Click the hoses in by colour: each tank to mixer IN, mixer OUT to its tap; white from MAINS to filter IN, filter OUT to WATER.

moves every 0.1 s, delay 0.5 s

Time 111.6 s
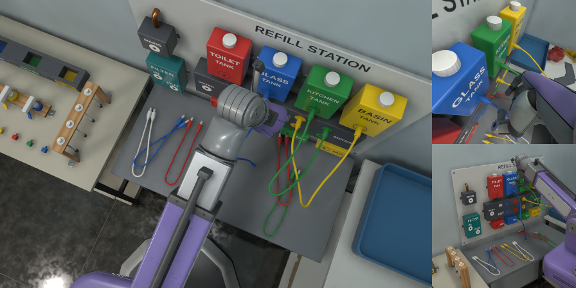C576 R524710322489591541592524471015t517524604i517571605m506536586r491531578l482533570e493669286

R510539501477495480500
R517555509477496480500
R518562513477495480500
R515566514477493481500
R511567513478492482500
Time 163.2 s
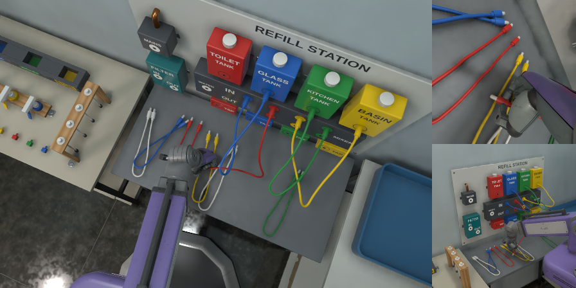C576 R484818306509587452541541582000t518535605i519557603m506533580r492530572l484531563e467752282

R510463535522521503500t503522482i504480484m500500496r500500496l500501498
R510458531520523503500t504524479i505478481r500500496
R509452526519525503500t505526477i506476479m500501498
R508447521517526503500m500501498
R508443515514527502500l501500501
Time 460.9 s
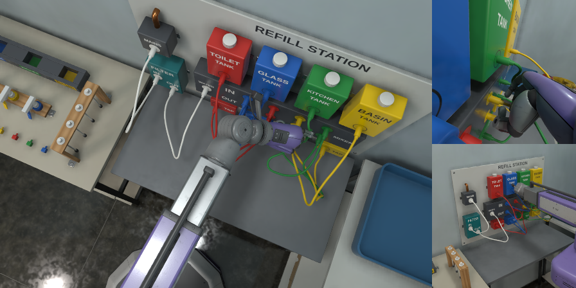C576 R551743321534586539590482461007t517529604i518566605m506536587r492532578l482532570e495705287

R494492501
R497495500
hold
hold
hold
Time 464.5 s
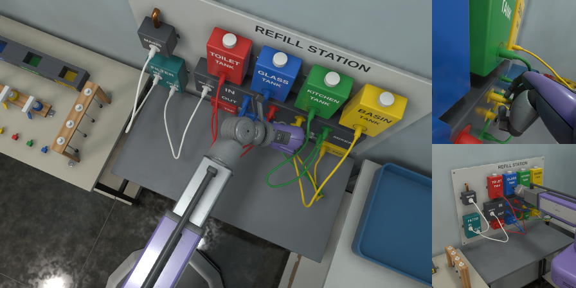C576 R554748322534586538591481462002t517533604i518563605m506536587r492532578l482532570e498711288

Rt500504500
Rt500504500
Rt500503500
Rt500501500
Rt501506495i501491495m500499498r500499497l501500499
Rt502511492i503486492m500498496r500499496l501499496
Rt502511492m500498496r500499496l502499496
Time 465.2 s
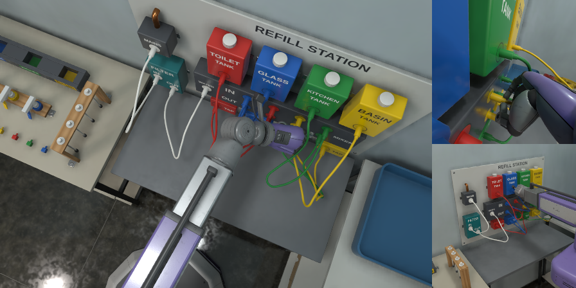C576 R554748322534586539591481462000t517538604i519561604m506536587r492532578l482532570e498711288

R501499500t502511493m500498496r500499496l502499496
R502499501t502512493m500498496r500499496l502500496
R504499504i503488493m500498496r500499496l501499496
R505500507t502515490i503486490m500499496r500499496l501499496
R504500508t504518488i504484488m500499496r500499496l500499496
R503501509500500500500t505520485i505482486m500499496r500499496
R502501509t505522482i505480483m500499496r500499496
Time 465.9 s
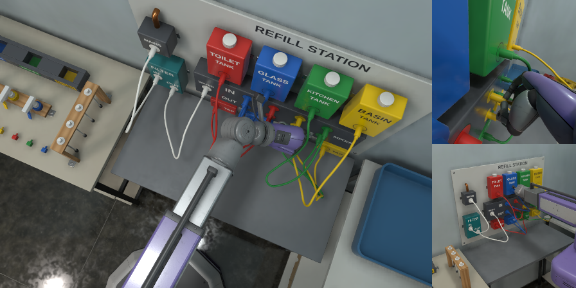C576 R554748322534586538591481462000t517540603i519558603m506534582r492530574l483531565e498711288

Rt506524480i506478481m500499496r500499496l501501498
Rt506525479i506477480r500500496
Rm500500497l500501499
Rt506525478r500500497
R504501508
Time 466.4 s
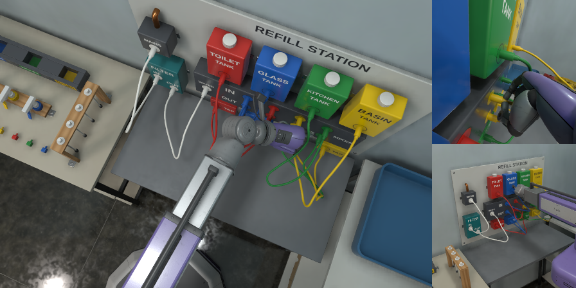C576 R554748322535586538590481461000t516540603i519557603m507532576r492529568l483530559e499711289

R505501508i506477479m500501498
R505501507
R505500506
R503500504
R502500502
R500500500
hold
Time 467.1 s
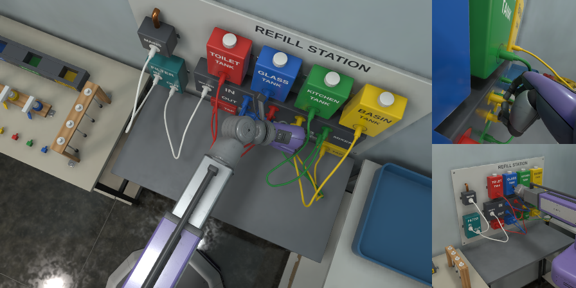C576 R554748322535585539590481461000t515540604i519557603m507532570r492528564l483531557e499711289

Rt506526477
hold
hold
R501500500
R501500499
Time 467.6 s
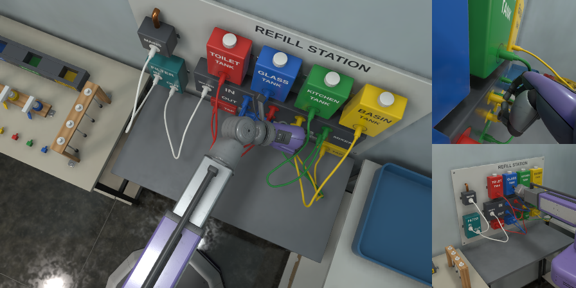C576 R554748322534586539590481462000t516540604i519556602m507532570r492528564l483531557e499711288

hold
R500500498
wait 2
R500500499
R501500501
R502500503
R503500506
R504500507
R504500508
R504500509
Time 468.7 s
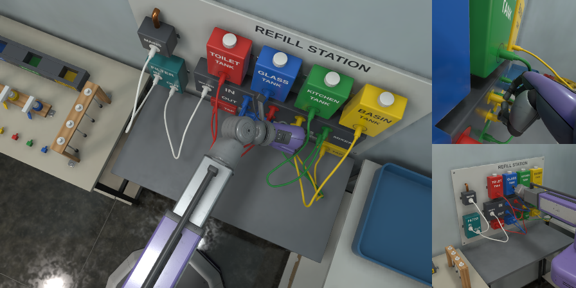C576 R554748322534586538590481462000t516540604i519556602m507532570r492528564l483531557e499711288

hold
hold
R503500506
R502500503
R501500501
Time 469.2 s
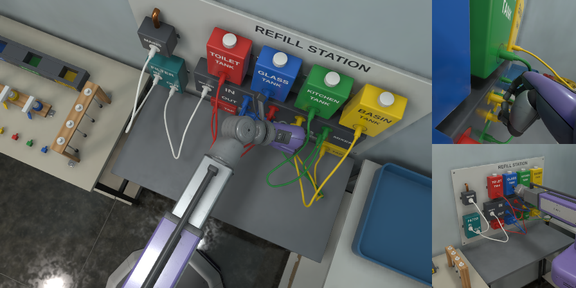C576 R554748322535586538590481461000t516540604i519556602m507532570r492528564l483531557e499711289

R500500499
R500500499
hold
Rt506524480i505479483r500501498l501500500
Rt507526476i506478480
hold
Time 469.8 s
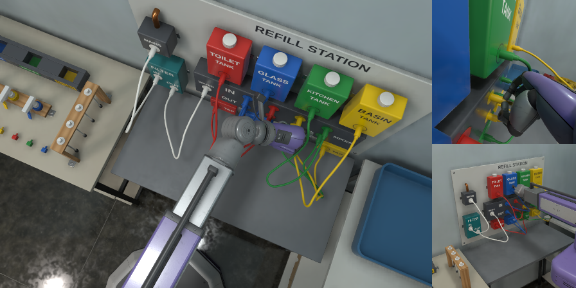C576 R554748322534586539590481462000t516540604i519556602m507532570r492528564l483531557e499711288

Rt506524480i505480483m500500501r499500500l500500502
Rt503512490i502490493m500501508r499500506l500500505
Rt501496499i499505501m500503513l500501512
Rt501489501i498510503m500504511r499502512l500501508
Rt501488502i498512503m499504511
R500499499t501490502i498509502m499502506r500502505l500500502
Rt500497499i499503500m499502506r500501502l500501505
Rt500500499i500499500m500501505
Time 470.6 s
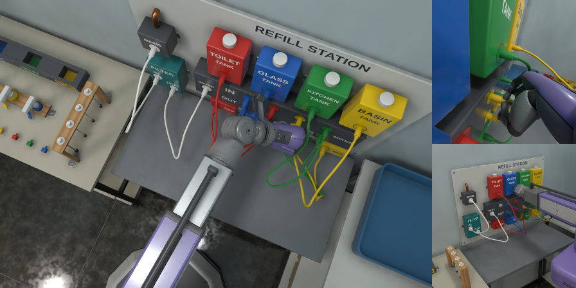C576 R554748322534586538590481462000t516539604i520557602m507533577r492529569l483531561e499711288

hold
hold
R500499499
R499498499l500500501
R497496499m499500500
R494494499500500501500
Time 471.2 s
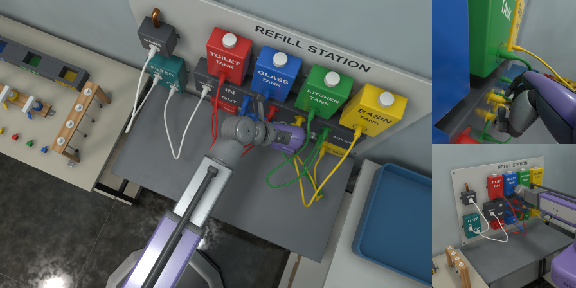C576 R554748322534586538590481462008t517528604i518567605m506537590r491531578l482532570e498711288

R491491499501500502500m500499498
R488489500502500504500
R485487501503500506500m501499498
R482485503503500507500m500500498
R482482503502500506500
R484478503502500505500
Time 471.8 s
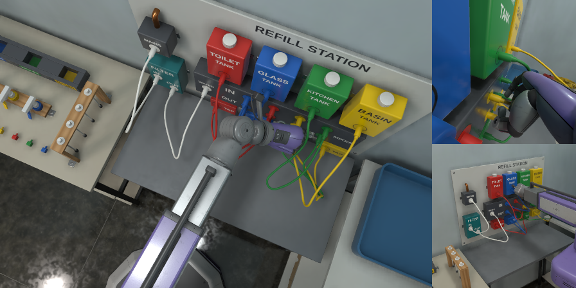C576 R552746322533586539591482462008t517529604i518566605m506537590r491531579l482532570e497708287

R487473501
R491468500
R493464497499499499500
R495460495
R496462493500500499500
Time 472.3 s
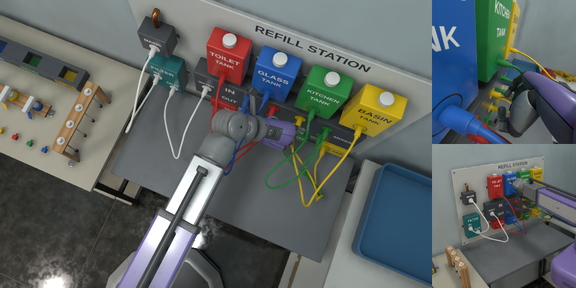C576 R543738323525587542592493461008t517529604i518566605m506537587r491531579l482532570e493699287

R497466493500500499500
R497473494
R498481495500500499500
R499490497
R500496498
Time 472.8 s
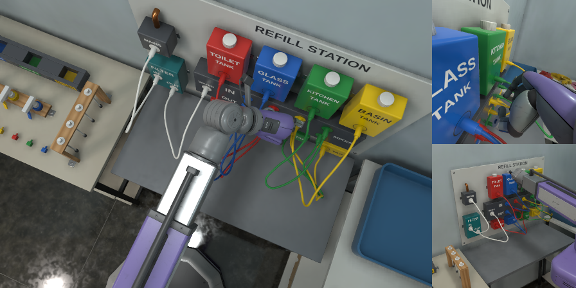C576 R540720322525587542592493461008t517529604i518566605m506537587r491531579l482532570e490684286

hold
hold
hold
R504500500
R508501500
